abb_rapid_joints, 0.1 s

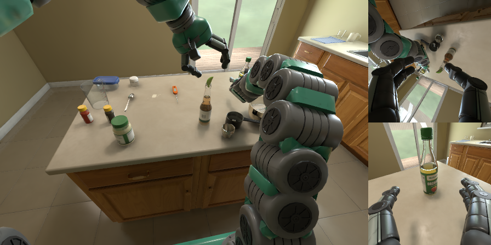R joints 9 11 8 26 28 -13 58, 824 -514 141, 81 -52 -27, -54 -84 0, 124, tips 0 -71 145, 12 70 147, -12 70 147. L joints -59 0 14 16 -16 26 -55, 455 -165 400, 22 -56 -80, 27 82 -50, 60, tips 0 39 145, 12 -38 147, -12 -38 147. Camera 32 -15 584, 73 -13 -67, -17 -98 0
T_ROB_R: MoveAbsJ [9.2,11.2,7.6,25.7,28.5,-12.8,58.1], vmax, fine, tool0;
T_ROB_R: g_MoveTo 124.0;
T_ROB_R: Set_thumb [0.0,-70.8,145.3];
T_ROB_R: Set_index [11.5,70.4,146.9];
T_ROB_R: Set_middle [-11.5,70.4,146.9];
T_ROB_L: MoveAbsJ [-58.9,0.2,13.5,15.9,-16.0,25.9,-54.5], vmax, fine, tool0;
T_ROB_L: g_MoveTo 60.5;
T_ROB_L: Set_thumb [0.0,39.3,145.4];
T_ROB_L: Set_index [11.5,-38.3,146.7];
T_ROB_L: Set_middle [-11.5,-38.3,146.7];

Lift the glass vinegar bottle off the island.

T_ROB_R: MoveAbsJ [8.9,13.0,8.0,24.0,27.7,-12.4,58.2], vmax, fine, tool0;
T_ROB_R: Set_thumb [0.0,-70.1,146.0];
T_ROB_L: MoveAbsJ [-60.6,0.5,13.2,15.4,-17.0,26.0,-60.4], vmax, fine, tool0;
T_ROB_L: g_MoveTo 60.9;
T_ROB_L: Set_thumb [0.0,39.3,145.3];
T_ROB_L: Set_index [11.5,-38.7,146.7];
T_ROB_L: Set_middle [-11.5,-38.7,146.7];
